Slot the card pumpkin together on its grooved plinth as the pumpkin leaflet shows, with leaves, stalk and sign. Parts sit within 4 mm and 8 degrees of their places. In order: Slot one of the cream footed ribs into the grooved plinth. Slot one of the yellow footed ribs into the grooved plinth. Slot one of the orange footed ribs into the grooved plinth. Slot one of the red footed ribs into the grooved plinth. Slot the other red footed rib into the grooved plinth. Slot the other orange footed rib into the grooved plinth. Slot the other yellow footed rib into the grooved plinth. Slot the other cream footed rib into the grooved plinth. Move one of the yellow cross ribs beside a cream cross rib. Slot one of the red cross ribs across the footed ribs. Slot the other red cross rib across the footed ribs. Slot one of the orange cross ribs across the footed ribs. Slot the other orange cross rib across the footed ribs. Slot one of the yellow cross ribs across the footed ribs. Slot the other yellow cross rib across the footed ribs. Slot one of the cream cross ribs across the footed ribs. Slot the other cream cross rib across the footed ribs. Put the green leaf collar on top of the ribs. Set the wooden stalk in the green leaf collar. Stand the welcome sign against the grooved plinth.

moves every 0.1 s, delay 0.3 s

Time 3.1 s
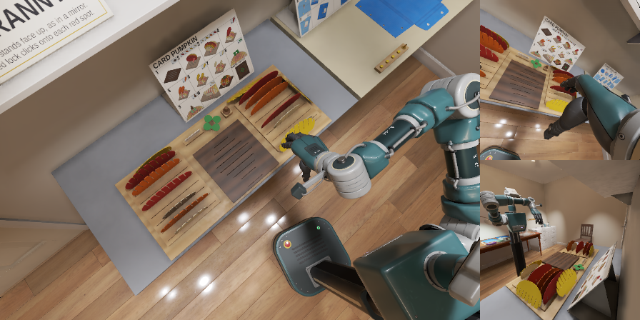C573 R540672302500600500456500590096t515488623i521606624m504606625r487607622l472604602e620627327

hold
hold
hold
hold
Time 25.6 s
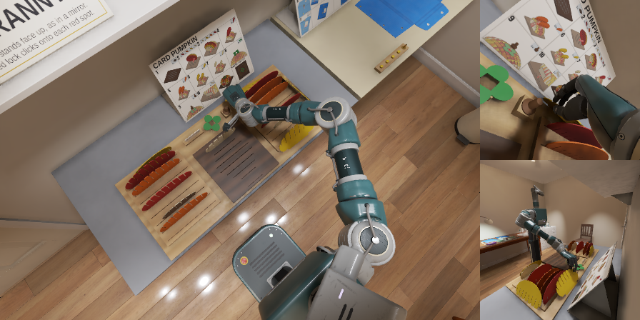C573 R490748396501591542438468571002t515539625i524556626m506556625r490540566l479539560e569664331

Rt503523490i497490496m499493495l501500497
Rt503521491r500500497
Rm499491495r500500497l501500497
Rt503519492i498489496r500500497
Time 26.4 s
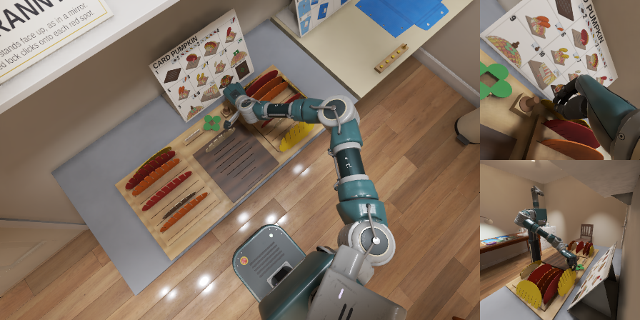C573 R491747395504592539435473571000t514542624i523554625m506554625r490540561l479539555e570662332

R500465498
R500454498e509472502
R501447498i497491496r500501499l500501499e510467500
R503446496e515473499
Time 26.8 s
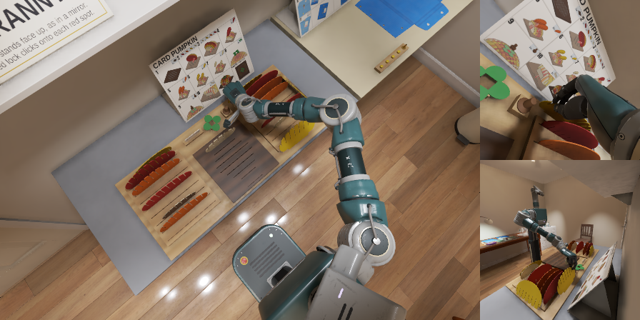C573 R491743395504592539435473571000t514542624i524553625m506554625r490541558l479539553e571660332

R510453491499500499500e526484497
R519462485498500498500r499501499l500501499e532486495
R531476478497500498500e537488493
R538487471497499497500e543491490
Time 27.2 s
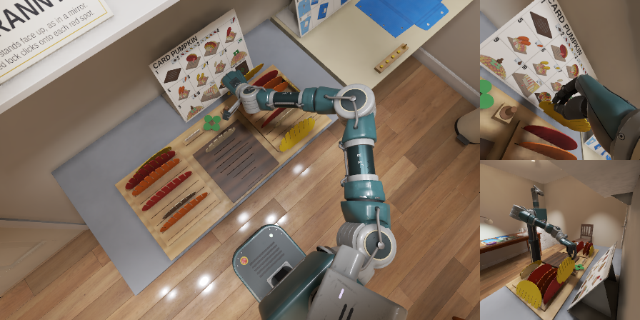C573 R492723395504592539435473571000t514542624i524553625m506554625r490541557l479540552e577648332

R543496467496499496500e544497488
R542499465495499496500
R541502462494500496500
R541504461494500495500e544512481
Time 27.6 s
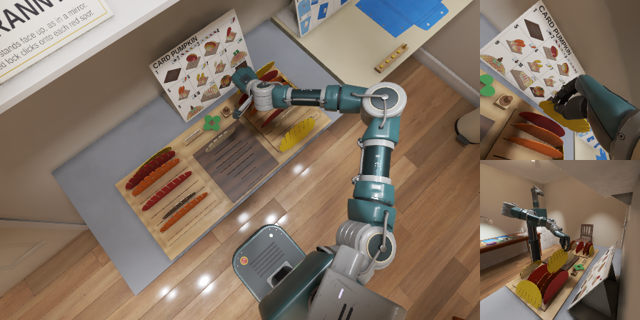C573 R503712387506593536434477571000t514542624i524553625m506554625r490542556l478541551e593644329

R541505462495500495500
R540508464495499495500
R534512469496499496500
R526518476496500497500
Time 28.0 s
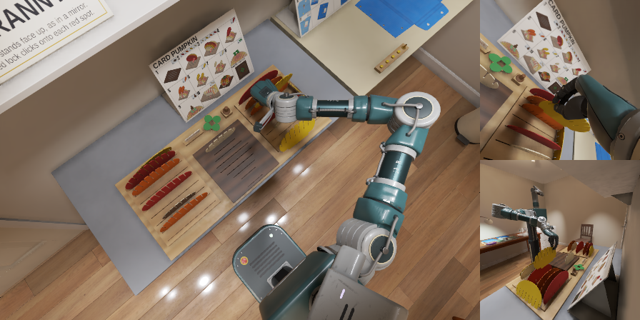C573 R521712373511595530432485572000t514542624i524553625m506554625r490542556l478541551e611646322

R515521486
R506519494
R501512498
hold
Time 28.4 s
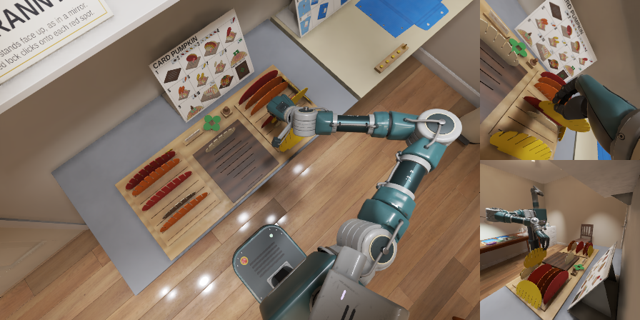C573 R536717360516596525431493572000t514542624i524553625m506554625r490542556l478541551e624651314

R500500498
hold
hold
hold
